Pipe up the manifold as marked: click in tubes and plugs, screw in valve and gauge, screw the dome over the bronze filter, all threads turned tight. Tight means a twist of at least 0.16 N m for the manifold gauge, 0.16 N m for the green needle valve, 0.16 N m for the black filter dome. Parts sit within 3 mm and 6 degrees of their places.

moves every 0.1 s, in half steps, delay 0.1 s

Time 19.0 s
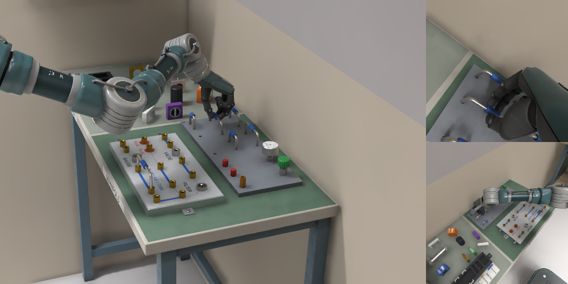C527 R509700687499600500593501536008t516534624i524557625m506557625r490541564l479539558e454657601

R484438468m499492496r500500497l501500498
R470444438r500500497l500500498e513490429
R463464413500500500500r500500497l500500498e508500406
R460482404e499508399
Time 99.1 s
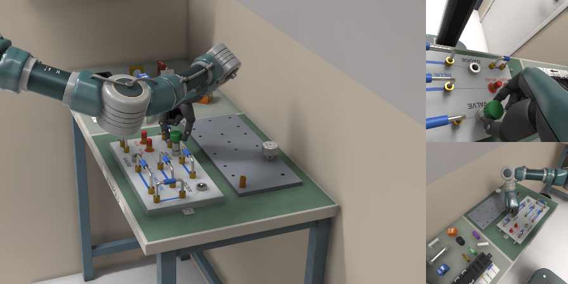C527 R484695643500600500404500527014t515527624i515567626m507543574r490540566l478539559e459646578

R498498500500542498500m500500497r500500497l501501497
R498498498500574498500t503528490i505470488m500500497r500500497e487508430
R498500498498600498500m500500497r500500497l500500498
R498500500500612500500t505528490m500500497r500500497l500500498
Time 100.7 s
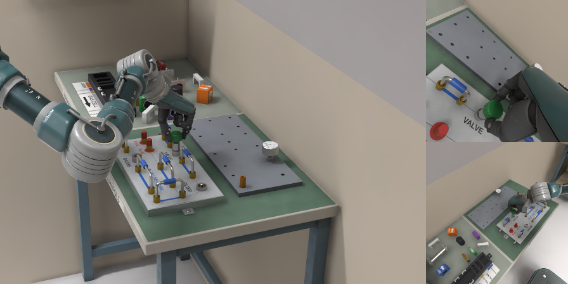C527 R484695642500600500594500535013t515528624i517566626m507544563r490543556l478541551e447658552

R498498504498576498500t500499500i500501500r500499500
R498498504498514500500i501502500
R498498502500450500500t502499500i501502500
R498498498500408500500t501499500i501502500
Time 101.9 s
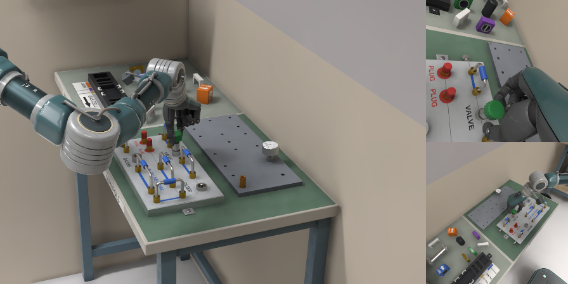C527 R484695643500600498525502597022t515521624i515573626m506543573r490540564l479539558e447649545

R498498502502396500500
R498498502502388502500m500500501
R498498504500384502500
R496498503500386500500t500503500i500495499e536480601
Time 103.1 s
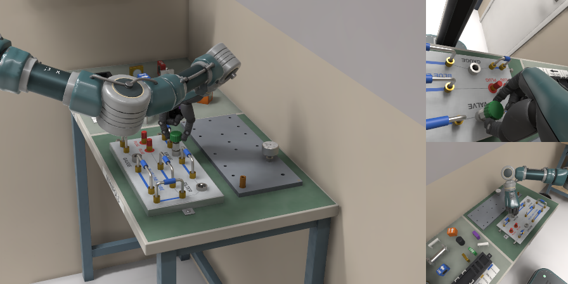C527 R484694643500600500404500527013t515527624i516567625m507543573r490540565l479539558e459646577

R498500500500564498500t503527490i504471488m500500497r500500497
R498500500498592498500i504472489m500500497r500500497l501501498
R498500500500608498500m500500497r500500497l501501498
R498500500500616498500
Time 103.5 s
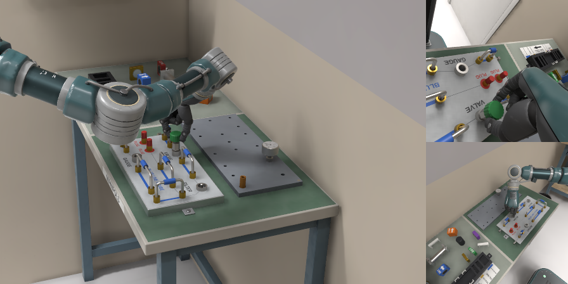C527 R484695643500600499422501563012t515528624i515566625m507543569r490540561l479540555e457647567

R498500500500616498500m500500497r500501497l500500498e465496407
R498500500502608498500
R498500500502600498500m500500497l500501498
R498500502500594500500e476516467
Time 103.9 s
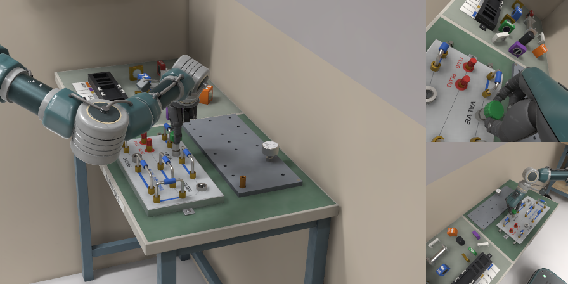C527 R484695643500600499491501600012t515528624i515566625m507544566r490541558l479540552e450647548

R498500502500594498500m500501498r499501499l500501499e479532487
R498498502500594498500
R498500502500598498500
R498500502500604498500r500502499
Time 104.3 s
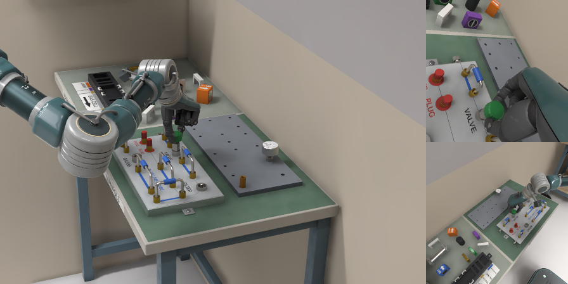C527 R484695643500600499555501583012t515528624i515566625m507544563r490542556l479542551e446651544

R498498502500610498500
R500498502500612498500t503523492i504475491
R500498502498604498500t501510497i501489497r500499500
R500498502498588500500t500501500i500501500e514526582
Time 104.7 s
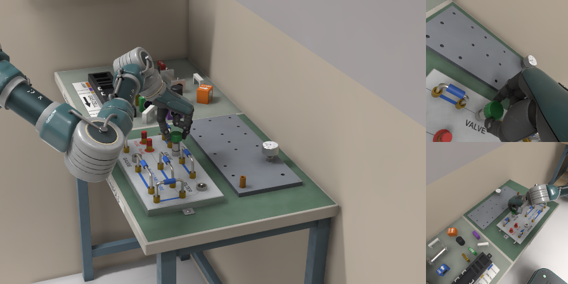C527 R484695643500600500598500521013t515528624i516566625m507545563r490543556l478542551e448660556

R498498502498532500500t500499500
R498498500498466500500i500502500
R498498498500418500500t501499500i500502500
R498500500500394502500t500496500i500504500m500500501r500500501l500500501
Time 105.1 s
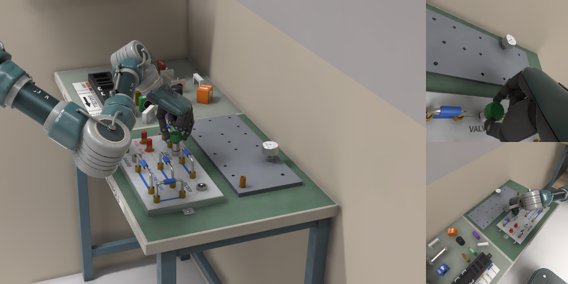C527 R484695643500600499600500497016t515525624i515568625m507545563r490542556l478542551e449662562

R498500502500386502500t500495500i500504500m500499505r500499504l500499501e486452418
R498498504500386500500t500497500i500502500m500498507l500498505
R498496502502394500500m500499507r500499506l500499503e498448453
R498498502504404502500m500500506l501499505
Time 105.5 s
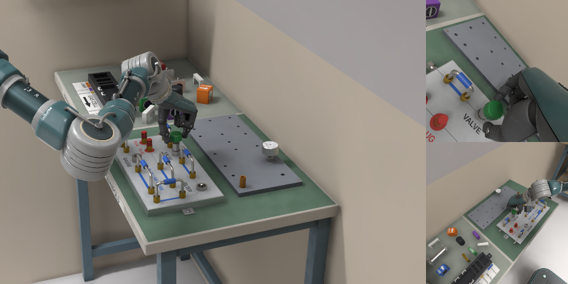C527 R484695643500600498574501568022t515521624i515572625m507543568r490541559l478540553e446653546

R500496502504408502500r500499505l501499504
R500498502502408500500r500500502l501499504
R500498502502408500500r500500502l500500502
R498498502502402502500
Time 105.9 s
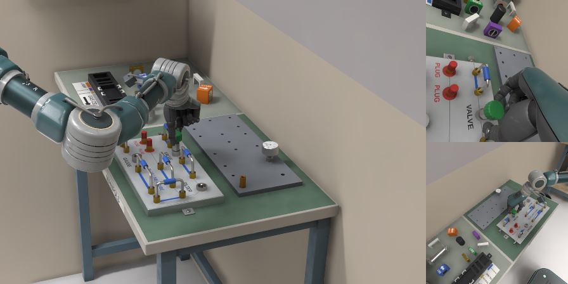C527 R484695643500600499515501599022t515521624i515572625m507543574r490540565l479539559e448648545

R498498502500392502500
R498498504500386500500
R498496504500384500500e536486601
R496498501500392500500t500504500i500496500
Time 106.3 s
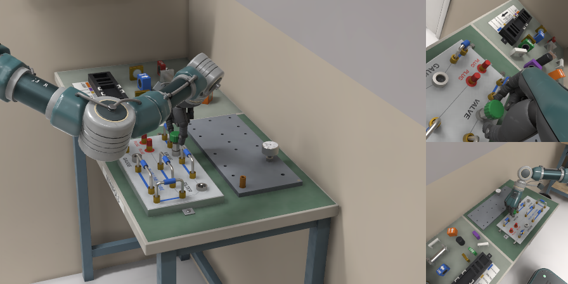C527 R484695643500600499444501583022t515521624i515572625m507543574r490540566l479539559e454649559

R498496500500406500500e525476590
R496498500498434500500t500504500i500495500
R498498500498470500500t500504500i500495500
Ri500498500
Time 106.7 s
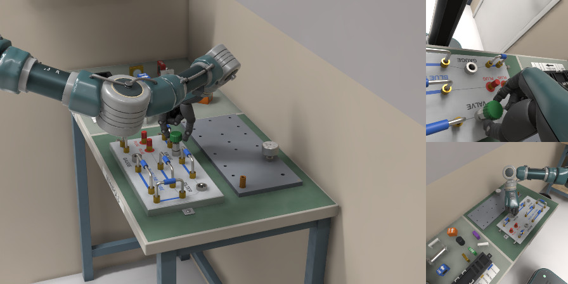C527 R484694643500600500405500531016t515525624i515569625m507543574r490540566l479539559e459645576

Rt500505499i500494498
Rt501516496i502482495m500500498r500500497l500500498
R498500500498520500500t503526491i505473489m500500497l501500497
R498500500500552498500t503527491i505472489m500500497r500500497
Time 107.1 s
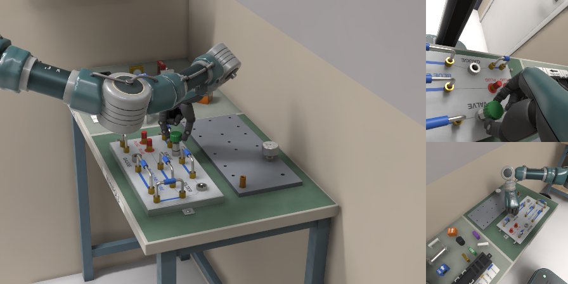C527 R484694643500600500404500528013t515527624i515567625m507543573r490540565l479539559e459645577

R498500498500582498500t503528490i504471488m500500497r500500497l501501497
R498500498500604498500m500500497r500500497e476510404
R500500500500614498500t505528490i505472489m500500497r500500497l500500498
R498500500500618498500t506528490m500500497r500500497l500500498
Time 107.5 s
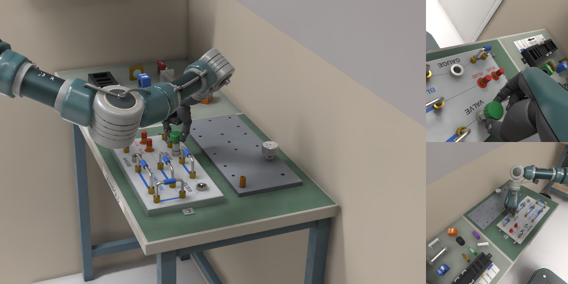C527 R484695643501600499430501572012t513528624i515566625m507543569r490540561l479540555e456647563

R498500500502612498500
R496500500502602498500t508527490i500471488m500500497r500501498l500501498
R496500500502596498500
R496500501500594498500t510527490m500501498r499501498e479520475
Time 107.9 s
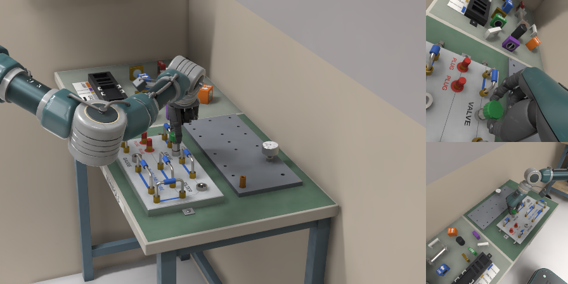C527 R484694643500600499502501600011t511529624i521565625m507543565r490541558l479540553e449647547

R498500502500594498500
R498500502500596500500t510528490i502472489m500501499r500501499l500501499
R496500501500602498500
R498500502500608498500
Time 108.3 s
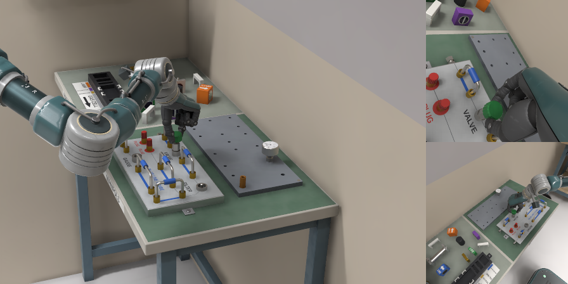C527 R484695643500600499564501577013t515528624i515566625m507544563r490542556l478541552e447651545

R496500503500612498500t503528489r499501499
R496498503500608498500t501516495i503484495r500501500
R497498506498596498500t499502500i500499500r500499500
R498498504498558498500t500499500i500501500r500499500
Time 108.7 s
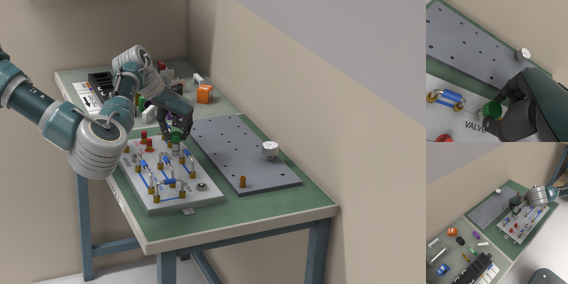C527 R484695642500600500599500510013t518527624i515566625m507545563r490543556l478542551e449659558

R498500504498492500500i499502500
R498500500498434500500t501499500i500502500e494472439
R496500498500400502500t501498500i500502500
R496498500500388502500t499494500i500504500m500499504r500500503l500499501
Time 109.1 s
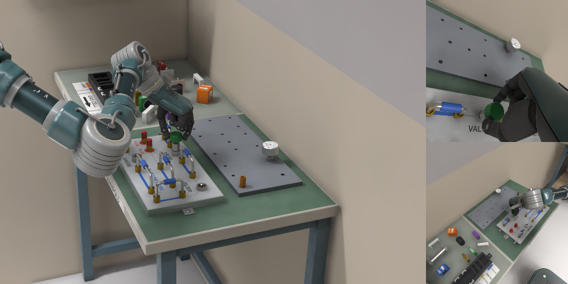C527 R484695643500600499600500506017t518525625i515568625m507545563r490542556l478542551e449660560

R498498502500386500500t498496500m500499507r500499503l501498505
R498498504502390500500t498498500m500499507r500499507l500499504e495450447
R498496502502400500500t498500500m499500506l500499503
R500496502504408500500m499500504r500500504l500500502
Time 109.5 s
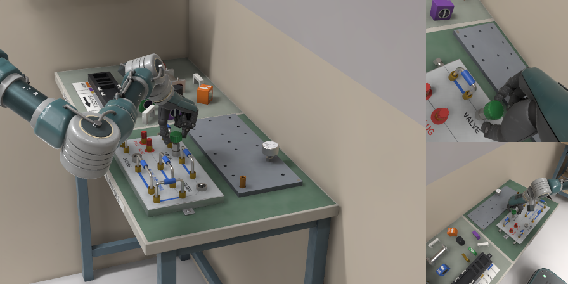C527 R484695643500600498566501575022t517520625i515572625m507543569r490540560l478540555e447651545

R500496502504410502500r500500502
R498498502502410502500m500500502r500500502l500500502
R498496502502408500500r500500502
R498498502500398500500m500501501l500500502
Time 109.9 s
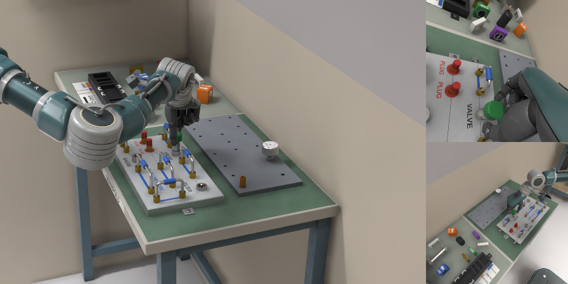C527 R484695643500600499506501600023t515520625i515573625m506543573r490540565l478540557e449647546

R498498502500388500500
R498498504500384500500l501500501
R496498501500386502500t499504500i500496500l501499501e534480601
R496498501500398502500t499506500i500494500
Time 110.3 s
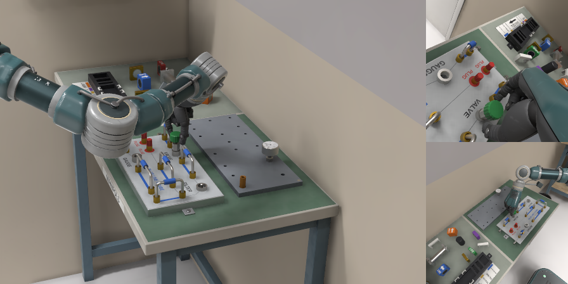C527 R484695643501600500435501576023t515520625i515573625m506544574r490540566l478540559e455648562

R498498500498418500500
R496500500498454500500t500505500i500494500
R498498498498484500500t500505500i500499500
Rt501507498i501493498
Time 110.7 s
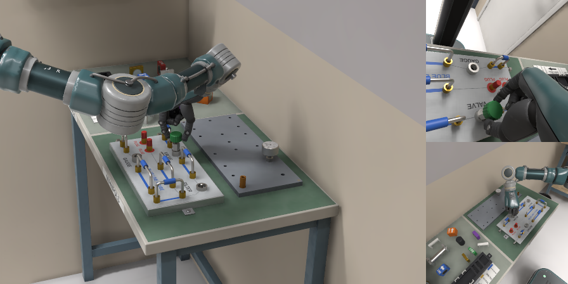C527 R484694643500600500404500529015t515526625i515568626m506544574r490540566l479539560e459645577

R498500500t502517495i503481494m500500497r500500497l500500498
R496500501500508498500t503526490i505471489l501500497
R498500500500536498500t503528489i505470488m500500497r500500497e496500467
R498500500500568498500t503529489m500500497r500500497l501501497
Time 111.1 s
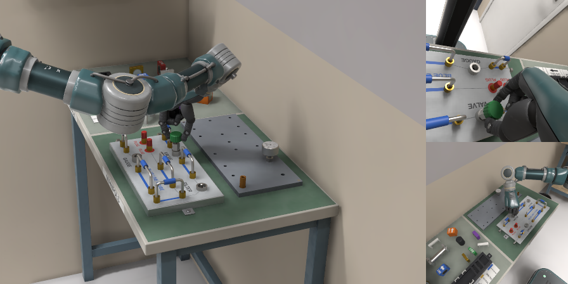C527 R484695643500600500404500529012t515528624i515566625m506544572r490540564l479539558e459645577

R498500500500594500500m500500497r500500497
R496500500500608500500t507528490i500471488m500500497r500500497l500500498
R498500500500616498500t510528490m500500497r500500497l500500498e466502399
R498500500500616498500
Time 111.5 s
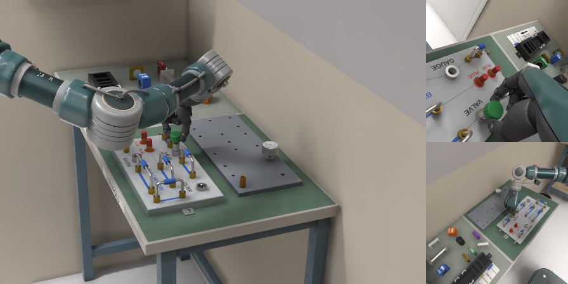C527 R484695643500600499438501578011t510529624i521566626m506544568r490540561l479540555e455647561

R498500500500606498500t511528489m500500497r500501497l500501498
R498500500500596498500
R496500501500592498500e480502465
R494500501500592498500m500501498r499501499l500501499e480526481
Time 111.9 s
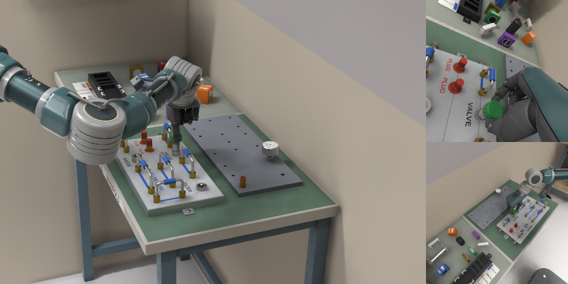C527 R484695643500600499509501600012t515528624i519566625m506544565r491541557l479540552e449645546

R494500501500594498500
R496500503500598498500
R496498503500604498500r500502499
R496498503500610498500
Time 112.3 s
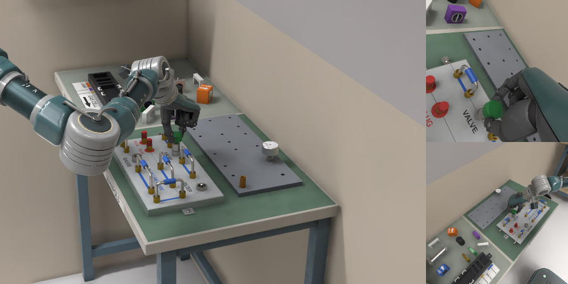C527 R484695643500600499569501572012t516528624i519566626m506545563r490542557l478541551e447650545

R498498504500612498500t506525491i501474490
R498498504500606498500t502511497i499489497r500499500
R498498504498590498500t499500500i501501500
R498498504498532498500t499500500i501502500e508506533
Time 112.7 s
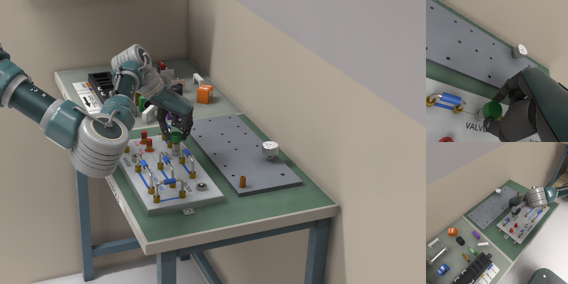C527 R484695643500600500600500504013t517527624i516566625m506545563r490543556l478541551e449659560

R498498504498466500500t501499500i502502500
R498498498500418500500t501499500i501502500
R498498498500396502500t501496499i501504500m500500501r500500501l500500501
R498498500500388502500t499495500i498504500m500499505r500498503l501498503
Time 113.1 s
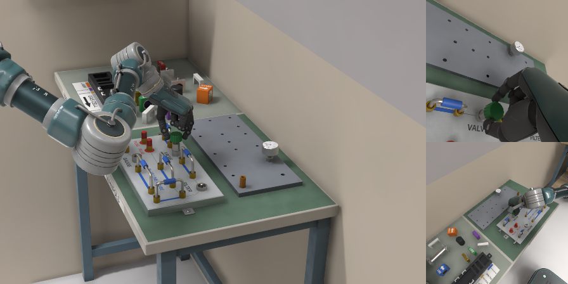C527 R484695643500600499599500514017t516525625i519569626m506545563r490542556l478541551e449658557

R498498504502388500500t499496500i497502500m500498507r500499506l500498505e488450436
R498498504502394500500t499499500m500499507r500499504l500499503
R500496502502404500500m500500506l500500502
R500498502502408500500i499500500r500500502l501500502
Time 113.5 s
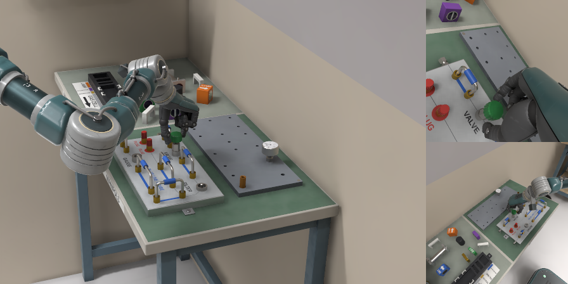C527 R484695643500600498560501580022t515521624i516572626m506543570r490541561l478539556e447649544

R498498502502410502500
R498498502502410502500m500500501r500500502l500500502
R498498502502406500500m500500501r500500502l500500502
R496498501502394500500r500500502
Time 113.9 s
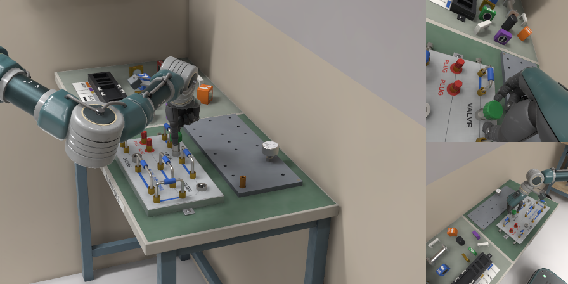C527 R484695643500600499500501600022t515521624i515572626m506543573r490540563l479539558e449647547

R496498501500386500500r500500502e537498589
R496500503500384502500
R498498502500390502500t500504500i500494500
R496498501500404500500
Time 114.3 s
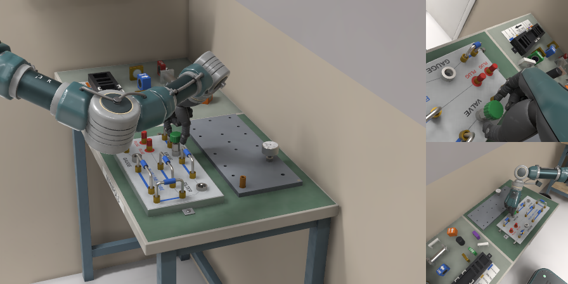C527 R484695643500600500429500571022t515521624i515572626m506543574r490540566l478539559e456647564

R496498500498432500500t500504501i500494500
R496498498498466500500t500503501
Rt500504500i500499500
Rt500506498i501493498
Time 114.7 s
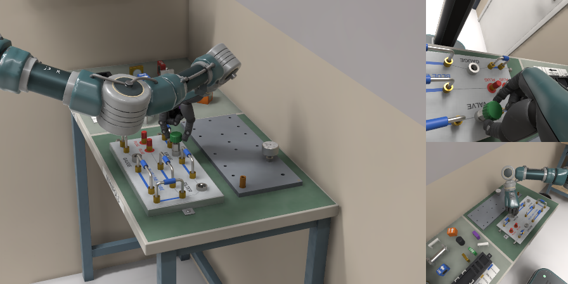C527 R484694643500600500404500528016t515525625i515568626m506543574r490540566l478539559e459645577

R498500500t501516495i502481494m500500498r500500498l501500498
R498500502t503526491i505471489m500500497r500500497
R498500502498506498500t503528490i505469488m500500497r500500497l501500497
R498500500498532498500t503525491i502472489m500500497r500500497e498496471
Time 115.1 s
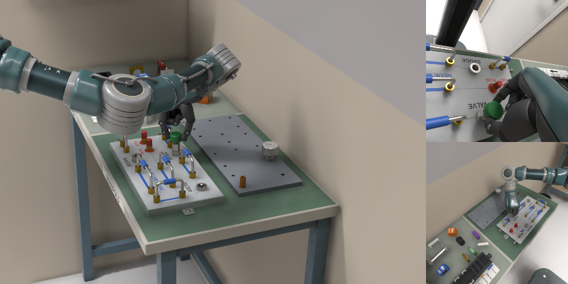C527 R484695643500600500404500527013t515527624i518566626m506543572r490540564l479539558e459646577

R498500498500564498500t507528490i498471487m500500497r500500497l500500498
R498500500500592498500m500500497r500500497l500500498
R500500502500610498500i505471488m500500497r500500497l500500498
R500500500500616498500m500500497l500501498
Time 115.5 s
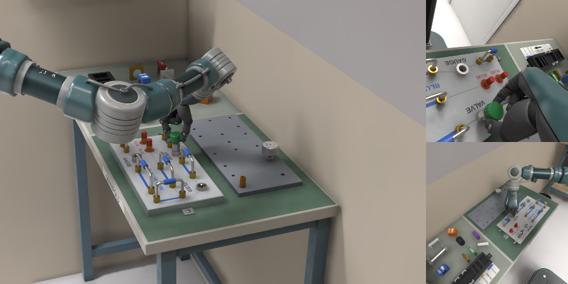C527 R484695643501600499422501563012t514527624i515565625m506543568r490540561l479539555e457646566

R500500500502616498500m500500497r500501497l500501498e465496407
R500500500502608498500
R498500500502600498500t505529489m500501498l500501498
R498500500500594498500r499501499e478502463
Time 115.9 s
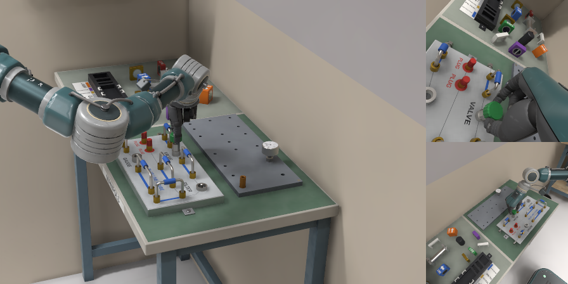C527 R484695643500600499491501600012t515527624i515565625m506543565r491541557l479540552e450646548

R498500500500592498500
R498500500500590498500
R498500500500596498500m500501499r500502499l500501500
R498498500500602498500
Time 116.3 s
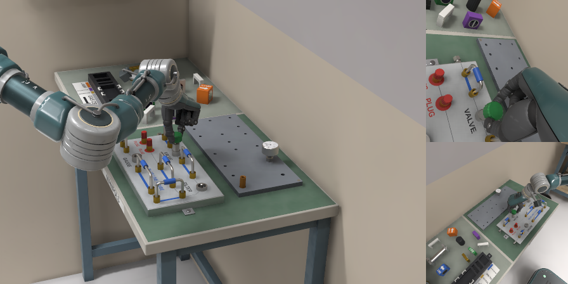C527 R484695643500600499554501584013t515527624i515565625m506544563r490542556l478541551e447647544

R500498500500610498500
R500498498500614498500
R500498498498592498500t512529489e517530571
R496498500500476500500
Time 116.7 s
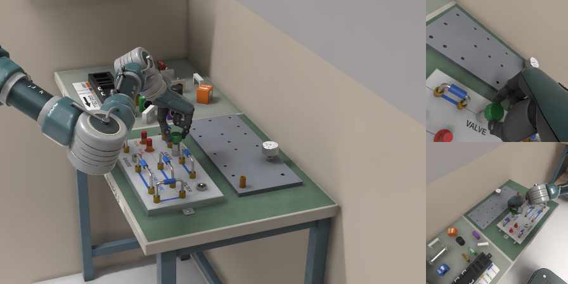C527 R484695644500600500597500524012t507528623i516565625m506545563r490543556l478542551e449655554

Rt518529489i504473489
R494498501
Rt508529489
hold
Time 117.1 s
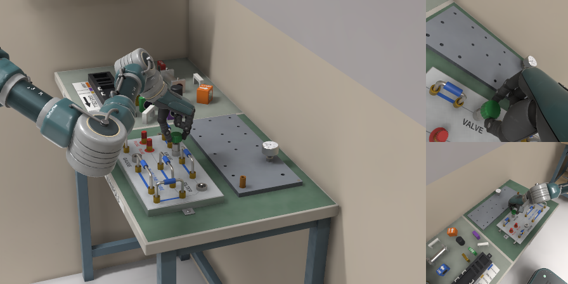C527 R485695642500600500594500533013t516527624i519565626m507545563r490543556l478542551e449654551

R493500511500502500500i501471487
R493500511500508500500
R493500509500514500500t509529489i503472488
R495498505502516502500i505473489
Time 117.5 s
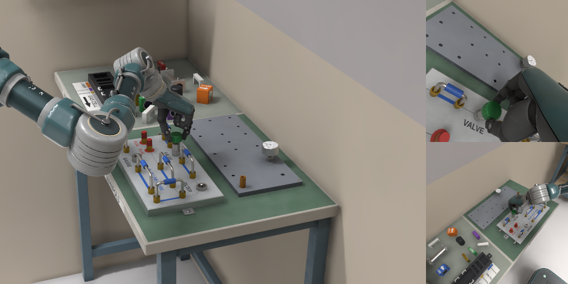C527 R484695643501600500595500531013t512527624i515565625m507545562r490543556l478542551e449655553

R495498505502516502500
hold
R493498507500504500500t514529489
hold
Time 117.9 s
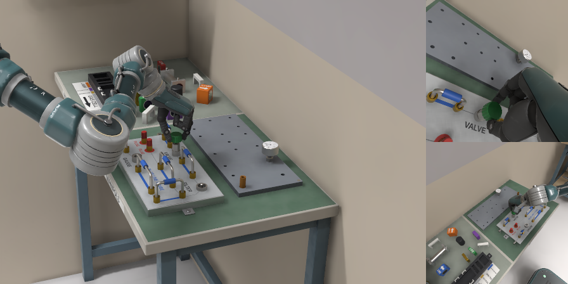C527 R484695643500600500598500521013t511528624i516564625m507545562r490543556l478542551e449656555

hold
Rt511521494i502480493
R495496507t503506499i500494499
R495494507t500499500i500501500
R495490505t501499500
R505472505t501499500i500502500
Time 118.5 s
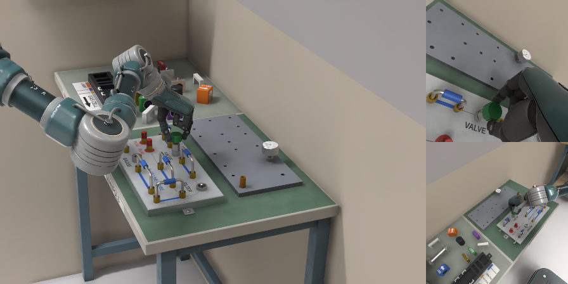C527 R484694643500600500598500520015t510526624i516566626m507545562r490543556l478542551e450656555

R522458503500498500500t501501500i500499500
R554464501500486500500t501498500i501503500
R579482498500472500500t502492500i500509500m500499505r500498504l501498503
R593492496500464500500t503488500i499513500m500498507l500499503
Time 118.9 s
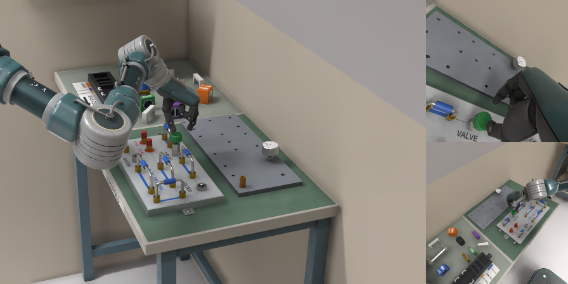C527 R490688644500600500597500524017t511525624i516567626m507545562r490543556l478542551e451653556

R595496496500462500500m500498507r500498506l500499504
R595498498500462500500t502495500m500500506e511476507
R595500498502462500500m500500504r500500504l501498504
R595500498502462498500t501500500m500500503r500500502
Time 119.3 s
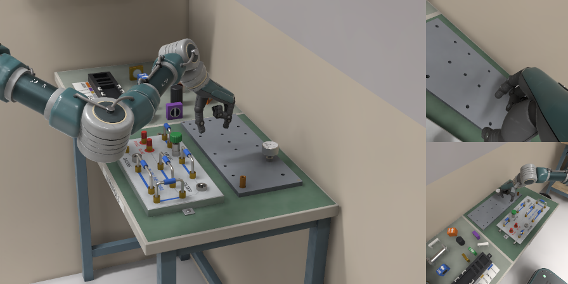C527 R510687642499600499587501549033t514513624i515580626m507543571r490541562l478541555e453648556

R593502498502462498500r500500502l501499503
R593502498500462498500r500500502
R589506497500464498500
R573516499500476498500
